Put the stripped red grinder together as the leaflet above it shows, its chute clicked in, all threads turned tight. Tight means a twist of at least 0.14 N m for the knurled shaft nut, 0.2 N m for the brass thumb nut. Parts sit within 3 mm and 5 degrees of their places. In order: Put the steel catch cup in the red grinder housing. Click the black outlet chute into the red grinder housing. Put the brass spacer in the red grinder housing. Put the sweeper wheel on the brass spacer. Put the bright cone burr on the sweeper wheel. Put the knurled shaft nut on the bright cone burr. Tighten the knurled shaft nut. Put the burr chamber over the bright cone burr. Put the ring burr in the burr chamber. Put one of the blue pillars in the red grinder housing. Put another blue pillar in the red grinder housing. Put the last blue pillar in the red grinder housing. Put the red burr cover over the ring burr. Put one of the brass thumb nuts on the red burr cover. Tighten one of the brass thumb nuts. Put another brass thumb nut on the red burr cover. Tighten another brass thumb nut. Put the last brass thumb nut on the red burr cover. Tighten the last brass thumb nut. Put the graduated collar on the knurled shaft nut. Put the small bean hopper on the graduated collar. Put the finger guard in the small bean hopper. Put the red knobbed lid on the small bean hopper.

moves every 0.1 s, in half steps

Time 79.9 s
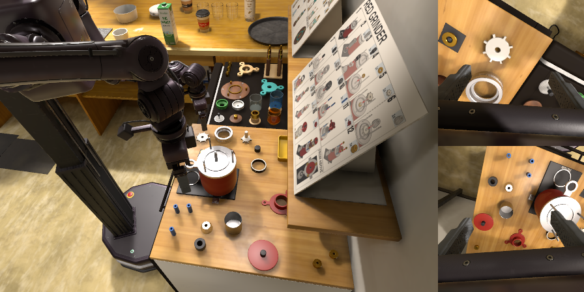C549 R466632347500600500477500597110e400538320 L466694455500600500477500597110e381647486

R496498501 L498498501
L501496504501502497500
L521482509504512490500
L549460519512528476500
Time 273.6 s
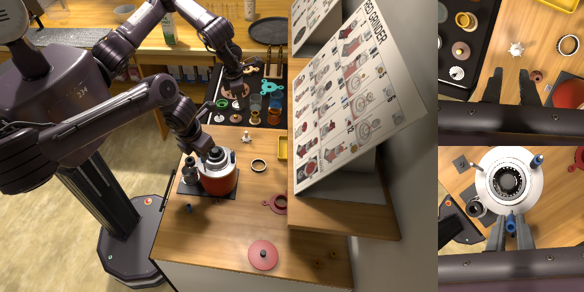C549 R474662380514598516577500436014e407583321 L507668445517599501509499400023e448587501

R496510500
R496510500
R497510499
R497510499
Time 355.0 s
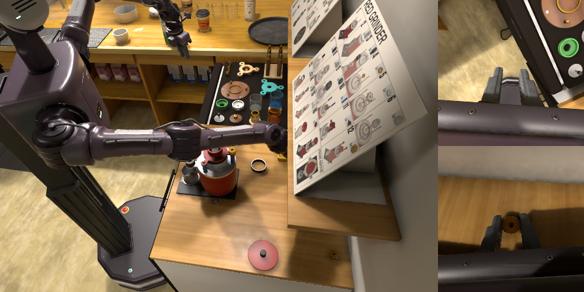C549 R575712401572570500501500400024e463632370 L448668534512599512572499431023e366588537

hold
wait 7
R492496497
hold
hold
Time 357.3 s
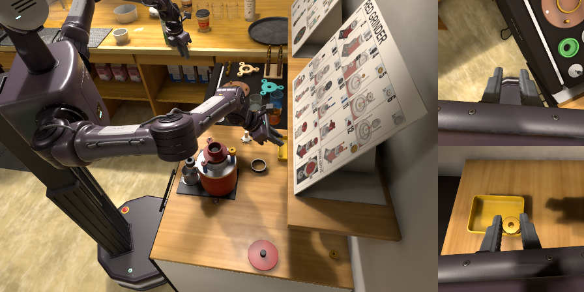C549 R539687416572569498497500400024e464608352 L448668534512599512572499431023e366588537

R407458536
R407458536498504501500e499480535
R407456536e495462545
R407450531500498500500e486436545
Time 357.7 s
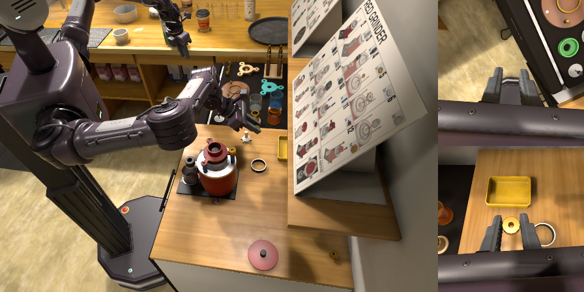C549 R519678424572569497495500400024e463602358 L448668534512599512572499431023e366588536

R409446521500494500500e477420533
R413438505498486501500e476430499
R420430489498478501500e477448460
R435428472501472502500e476462419
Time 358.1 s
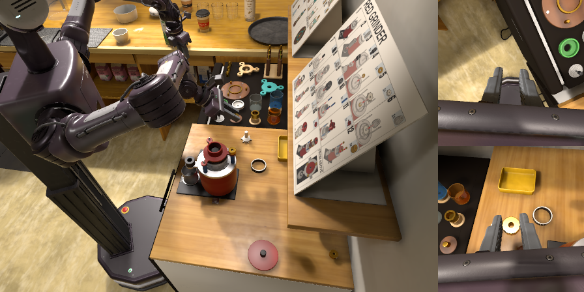C549 R501664427573569505506500400024e458587357 L447668534512599512572499431023e367588536

R448428463501466502500
R458430459499464503500
R464434459500462500500
R469440461500462500500
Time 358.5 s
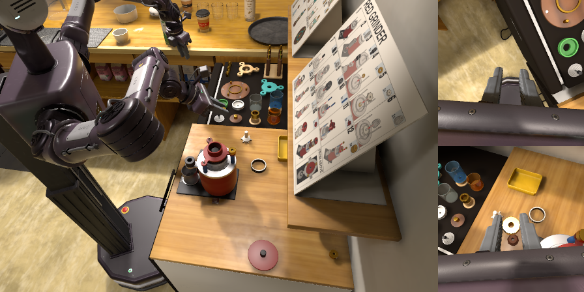C549 R491649419569569523532500405024e450584331 L448668534512599512572499431023e367587536

R473446459500462500500
R478454461500462500500
R482464462501464502500
R488474464501464502500
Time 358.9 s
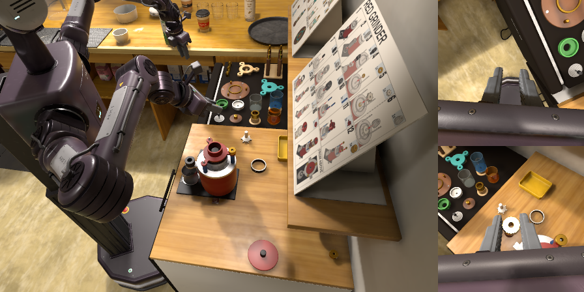C549 R486639410559569541557500418024e438594308 L447668534512599512572499431023e367588536

R491482467500462500500
R494490468500462500500
R496496469500464500500
R501502471500464500500
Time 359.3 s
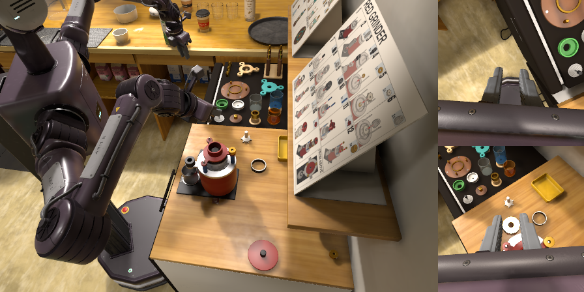C549 R485637403545569556578500437024e427606297 L448668534512599512572499431023e367587536

R502508473500462500500
R505514474500462500500
R507518475500464500500
R507522475500464500500
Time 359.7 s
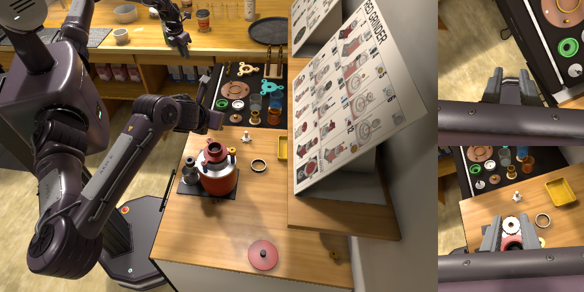C549 R487640398528569567592500462024e423611294 L448668534512599512572499431023e367587536

R506524478500464500500
R503526481499464498500
R498528486499464498500
R488532496500464500500
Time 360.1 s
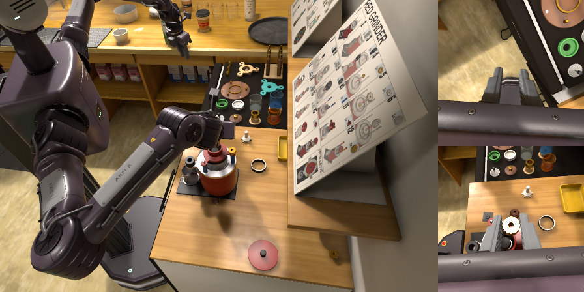C549 R488646394509569572599500488024e424611295 L448668534512599512572499431023e367587536

R475536512500468500500e520486513
R459534536
R448528553497500499500
R456532546
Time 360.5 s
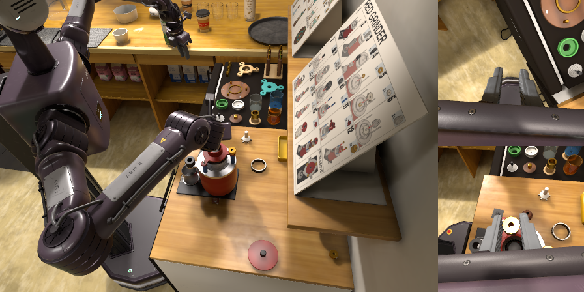C549 R480654401499570572600500502024e427610296 L448668534512599512572499431023e367588536

R473534528500504500500
R486532512
R496524501
R499512498
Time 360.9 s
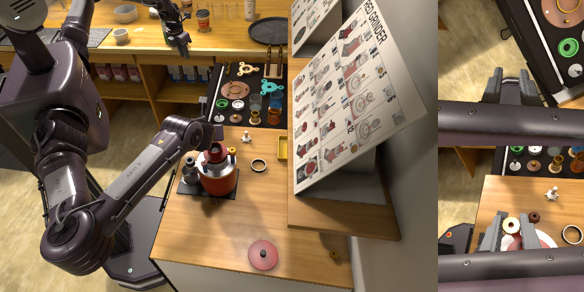C549 R477661405500570571600500500024e427612296 L448668534512599512572499431023e367588536

hold
hold
hold
R497500499
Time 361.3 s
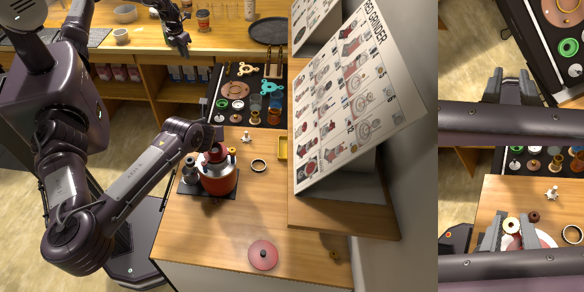C549 R477661405500570572600500500024e427612296 L447668534512599512572499431023e367588536

R500500500
R501498502
R501498504
R501500502
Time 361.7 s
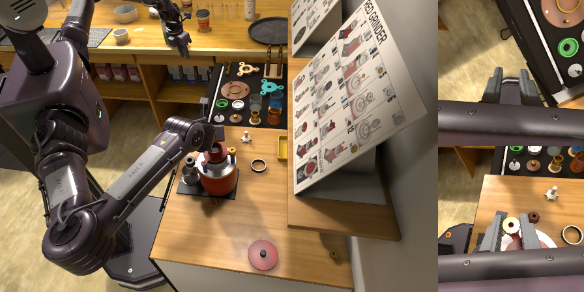C549 R478661405500570572600500500024e428611297 L448668534512599512572499431023e367588536

R497504499
R497506499
R497508499
R499506498
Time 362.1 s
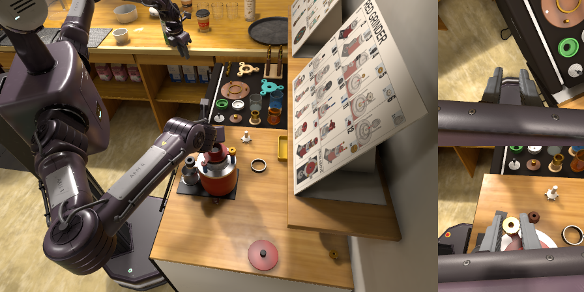C549 R478663405500570571600500500024e428612297 L448668534512599512572499431023e367588536

R499504498
R497504499
R497504499
R497504499
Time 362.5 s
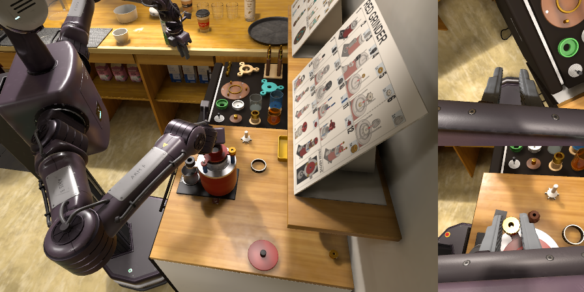C549 R478664405500570571600500500024e428612297 L448668534512599512572499431023e367588536

R497504499
R497504499
hold
hold
R497500499500500500510
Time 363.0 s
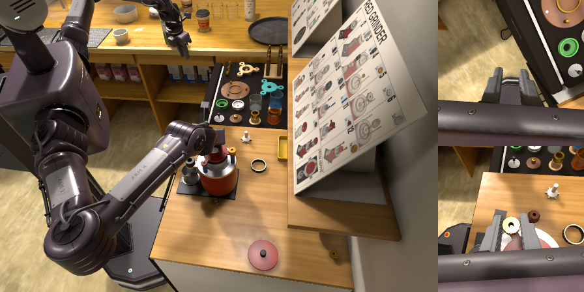C549 R478665405500570572600500500024e428612297 L447668534512599512572499431023e367588536

hold
hold
R498500501
hold
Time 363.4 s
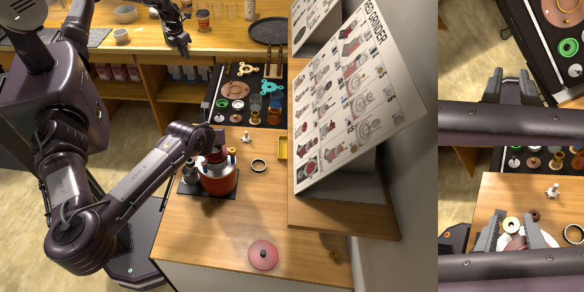C549 R478665405500570572600500500034e428612297 L448668534512599512572499431023e367588536

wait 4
R500500500
hold
hold
hold
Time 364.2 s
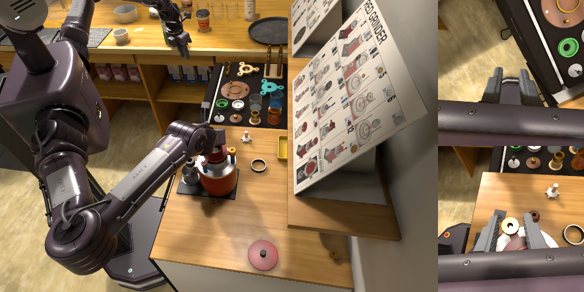C549 R478665406500570572600500500034e429612297 L448668534512599512572499431023e367588536

R497496497496500500500
R496494495489500500500
R497496497478500500500
R497500497470500499500e540458536
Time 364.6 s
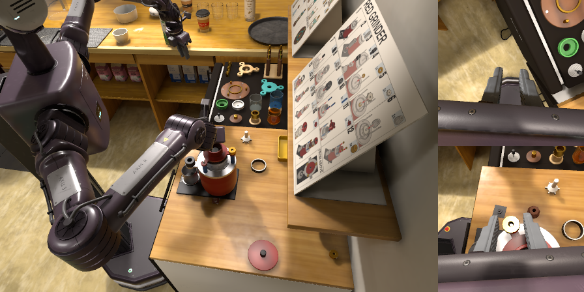C549 R478665405500576565600500500034e431610299 L447668534512599512572499431023e367588536

R499500496465500499500
R498500494463500500500
R496500495463500500500
R499500496465500499500
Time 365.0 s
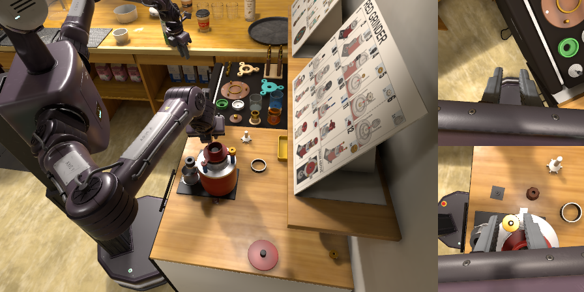C549 R478665404500590543600500500034e440599309 L448668534512599512572499431023e367587536

R499500496465500499500
R497500497465500499500
R497502497468500500500e526444576
R497502497470500499500e517442575
